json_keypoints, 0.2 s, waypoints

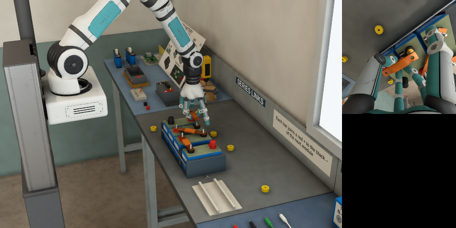R 555 112 979, 0 0 -100, -100 0 0, 21, tips 0 -19 147, 90 -29 145, 11 15 146, -11 14 146, -89 -29 145. Base. Camera -42 -1555 1858, 26 86 -44, 95 -30 -3
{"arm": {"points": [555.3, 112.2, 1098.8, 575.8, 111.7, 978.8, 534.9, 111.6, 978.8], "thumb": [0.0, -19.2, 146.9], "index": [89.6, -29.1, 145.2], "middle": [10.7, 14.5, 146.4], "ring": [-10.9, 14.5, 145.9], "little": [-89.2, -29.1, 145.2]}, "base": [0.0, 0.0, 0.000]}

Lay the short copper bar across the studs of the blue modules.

{"arm": {"points": [555.5, 111.9, 1090.8, 569.1, 111.9, 970.8, 542.7, 111.7, 970.7], "thumb": [0.0, -5.6, 139.3], "index": [89.2, -29.1, 145.3], "middle": [8.7, 3.5, 140.4], "ring": [-8.9, 4.5, 140.9], "little": [-90.0, -29.1, 144.7]}, "base": [-0.4, 0.0, 0.000]}
